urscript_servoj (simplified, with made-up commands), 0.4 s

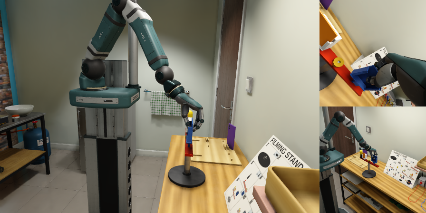R joints -66 30 121 -13 -29, 282 489 265, 32 2 -95, 3 100 3, 0, tips 16 39 124, 24 53 126, 6 54 125. Torso joints 836. Base. Camera 1031 440 511, -97 -10 -21, -11 99 2
servoj([-1.1508, 0.5211, 2.1123, -0.2350, -0.4984])
rq_move(255)
set_thumb([0.016, 0.039, 0.124])
set_index([0.024, 0.053, 0.126])
set_middle([0.006, 0.054, 0.125])
set_torso([0.836])
set_base([0.000, 0.000, 0.0000])

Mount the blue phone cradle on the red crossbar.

servoj([-1.1517, 0.5508, 2.1091, -0.2619, -0.4981])
set_thumb([0.017, 0.049, 0.121])
set_index([0.022, 0.048, 0.124])
set_middle([0.006, 0.050, 0.123])
set_base([0.000, 0.000, -0.0007])
